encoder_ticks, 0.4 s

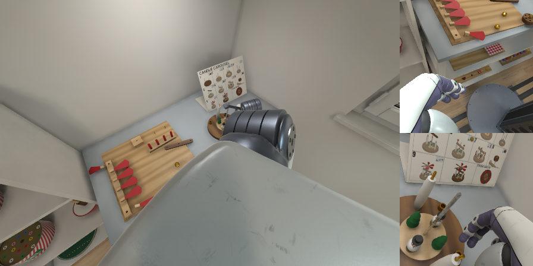R joints -30 10 61 119 20 -74 25, 181 -617 923, 4 2 -100, 36 -93 0, 38, tips 15 21 124, 23 73 125, 7 74 125, -10 41 65, -21 39 59. L joints -57 39 48 133 94 -92 -11, 151 333 1006, -57 -37 -74, -79 49 37, 96, tips 15 12 123, 21 -106 124, 4 -106 125, -13 -107 122, -28 -104 102. Torso joints 821. Base. Head -58 55. Camera 88 -61 1522, 30 -49 -82, -85 -53 0
1701,2167,2745,3404,2275,1205,2333,38,15,21,124,23,73,125,7,74,125,-10,41,65,-21,39,59,1400,2491,2592,3557,3123,1005,1922,96,15,12,123,21,-106,124,4,-106,125,-13,-107,122,-28,-104,102,821,0,0,2048,1388,2673

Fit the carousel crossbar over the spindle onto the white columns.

1707,2186,2670,3483,2245,1140,2387,44,15,17,124,23,76,125,7,77,125,-10,41,66,-21,39,59,1400,2491,2593,3557,3124,1005,1923,96,15,12,123,21,-106,124,4,-106,125,-13,-107,122,-28,-104,102,821,0,0,2048,1389,2673
